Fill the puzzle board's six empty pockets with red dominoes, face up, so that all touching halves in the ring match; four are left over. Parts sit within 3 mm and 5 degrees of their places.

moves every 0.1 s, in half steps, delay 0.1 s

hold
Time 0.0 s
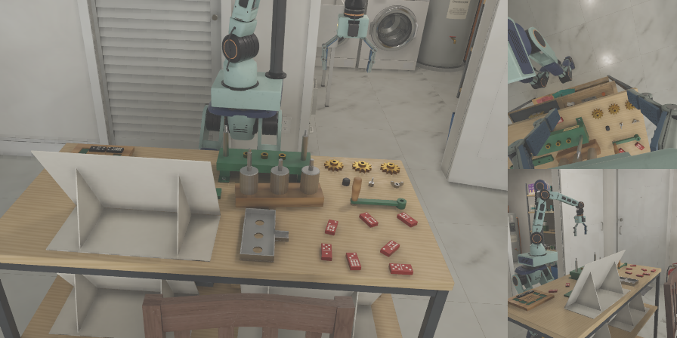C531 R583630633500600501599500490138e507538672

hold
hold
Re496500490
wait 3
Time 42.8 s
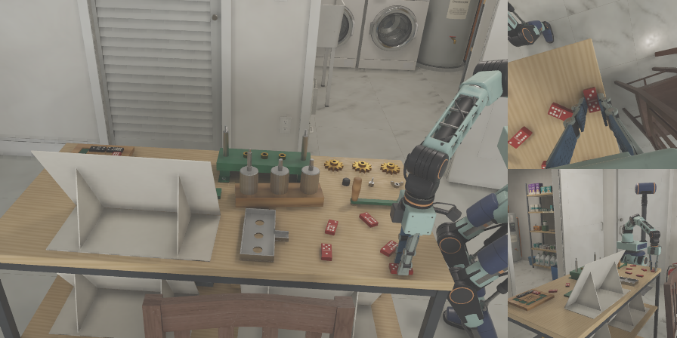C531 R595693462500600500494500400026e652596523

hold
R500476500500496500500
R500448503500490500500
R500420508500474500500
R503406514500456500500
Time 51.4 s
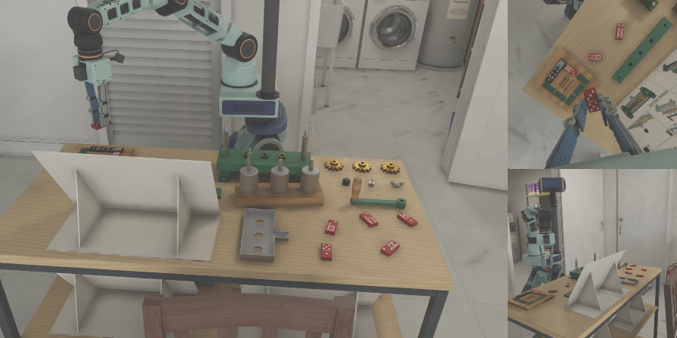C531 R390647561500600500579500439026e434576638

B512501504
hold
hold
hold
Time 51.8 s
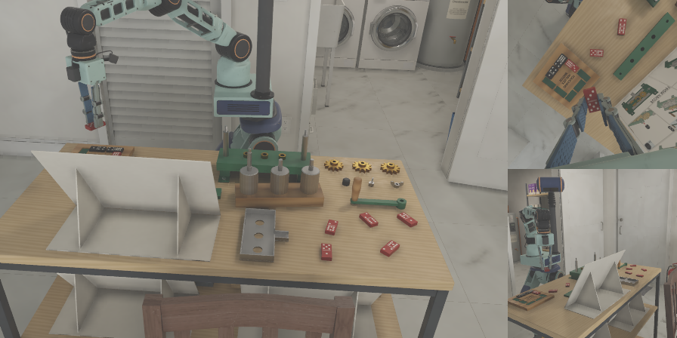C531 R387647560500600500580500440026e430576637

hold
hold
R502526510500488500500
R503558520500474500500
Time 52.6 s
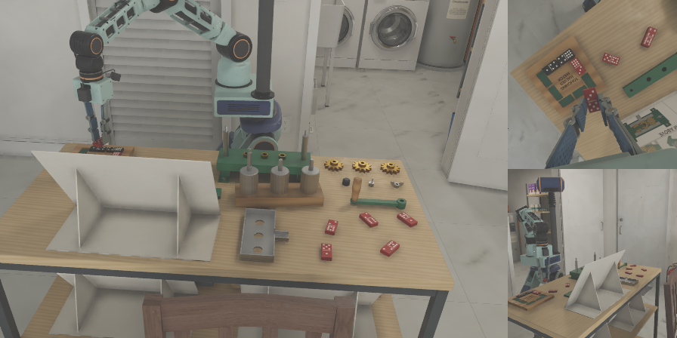C531 R388667567500600500594500467026e426574643

R502592527500460500500
R502570518500472500500
R502536507500484500500
R500512503
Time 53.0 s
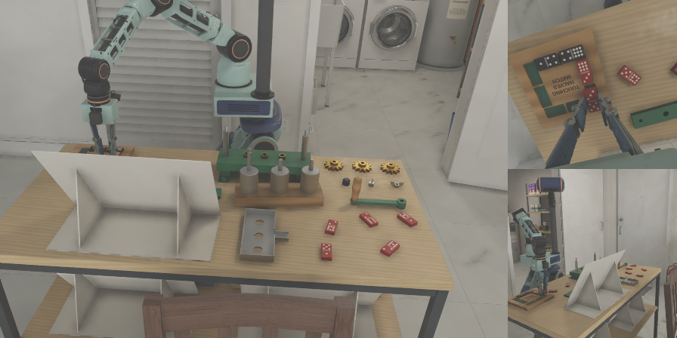C531 R388685572500600500600500493026e421578646

hold
hold
R500506500
R501512501
R501514501
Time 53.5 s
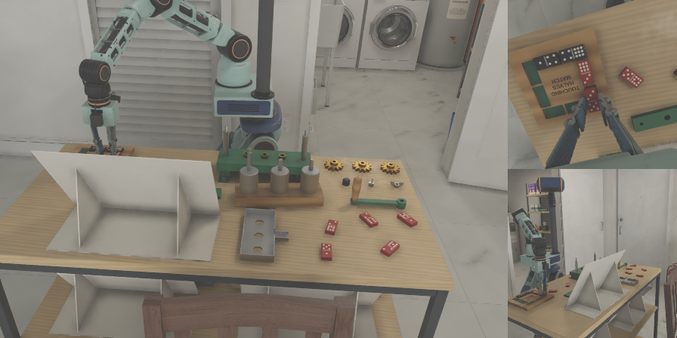C531 R388686572500600500600500494026e421579645

R500512500
R500512500
R500512500
hold
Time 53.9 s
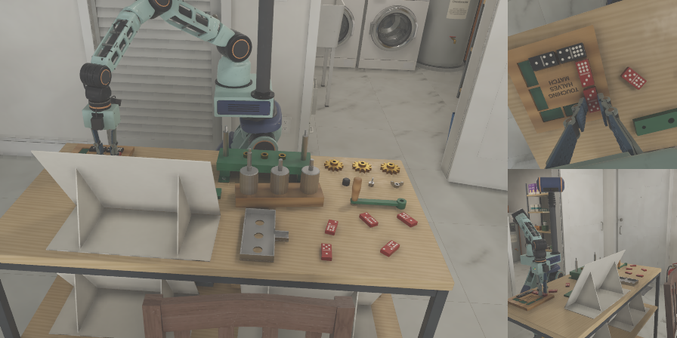C531 R388689572500600500600500494026e420580645

hold
hold
R500502500500500500514
hold
hold
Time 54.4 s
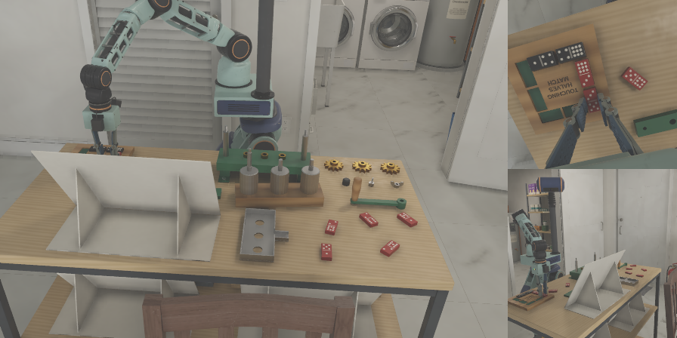C531 R388689572500600500600500494026e420580645

hold
hold
hold
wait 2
R507474501500496500500
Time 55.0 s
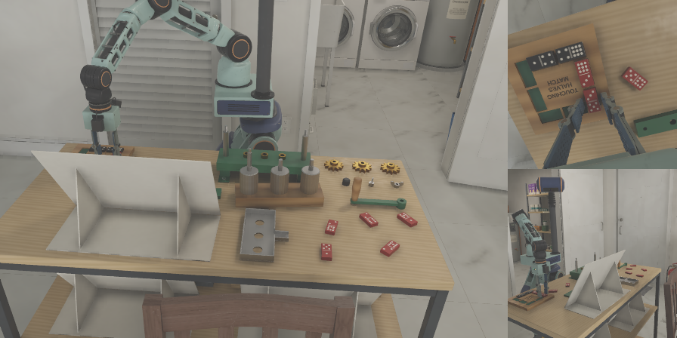C531 R388690572500600500600500494040e420580645

R518452501500486500500
R547452506500464500500e512464525
R577470510500444500500
R592488511500436500500
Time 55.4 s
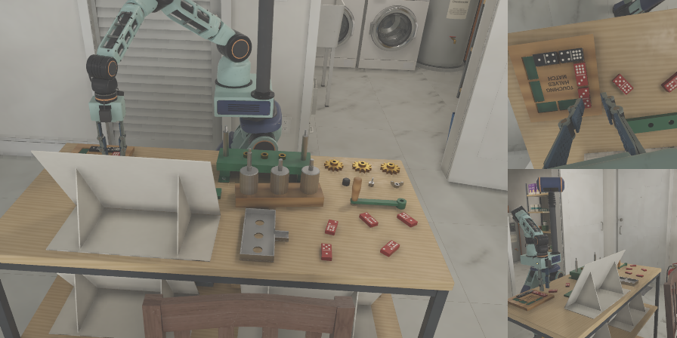C531 R396682573500600500599500513040e422575648

R593502510501436499500
R568522507501450499500
R543532505501462499500
R520524503501480499500
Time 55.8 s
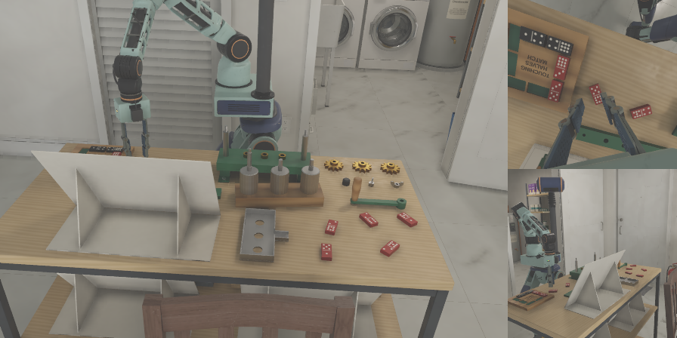C531 R413684576500600500585500553040e426569651

hold
hold
R500500500
R501502499
R503516500
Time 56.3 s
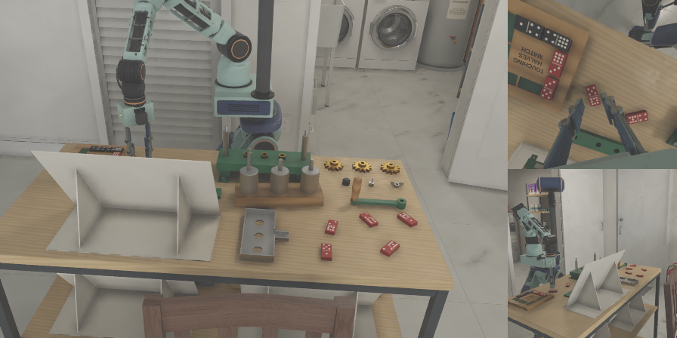C531 R414686576500600500582500557040e425570650

R501528501
R501530501
R501524501
R500518500
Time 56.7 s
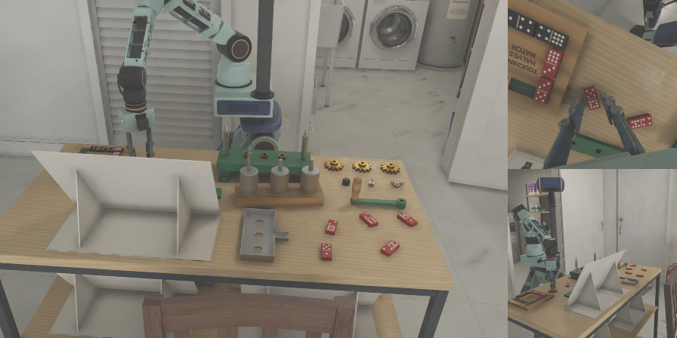C531 R415691576500600501582499557040e424572649

R500510500
R500504500
hold
R500500500500500500460
hold
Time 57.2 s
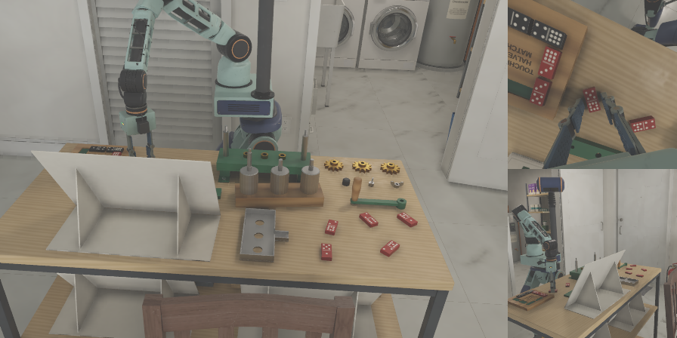C531 R415693576500600500582500557040e424573648

hold
hold
hold
hold
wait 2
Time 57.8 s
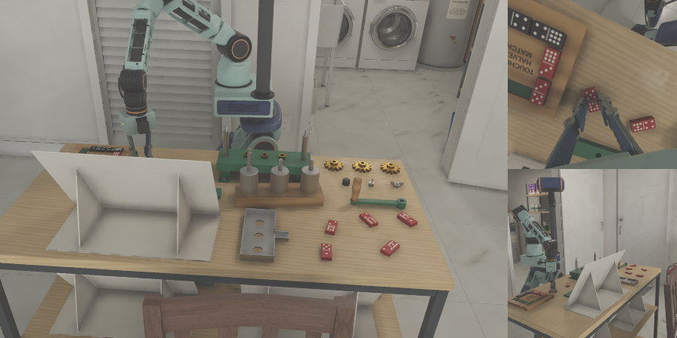C531 R415693576500600500582500557026e424573648

hold
hold
R497476500500512500500
R493452499499526499500
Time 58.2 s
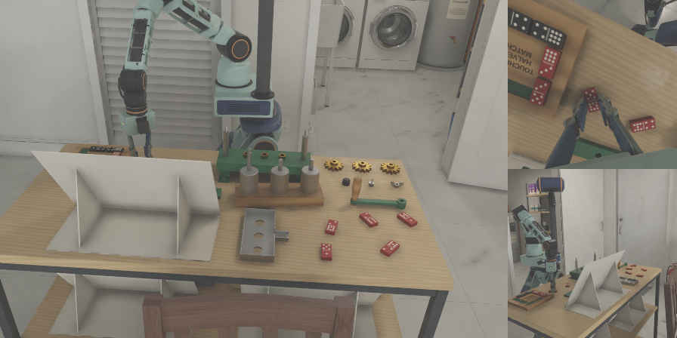C531 R415693576500600501583499556026e424573648

R484446499499546499500
R473456496500564500500
R465468493500572500500
R457476492500576500500
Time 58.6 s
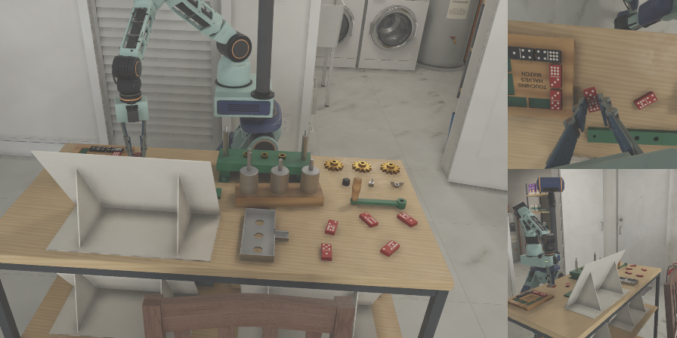C531 R410682575500600500598500521026e427568650

R452484492500576500500e500508489
R450490491500572500500
R450496491500572500500
R450500491499574501500
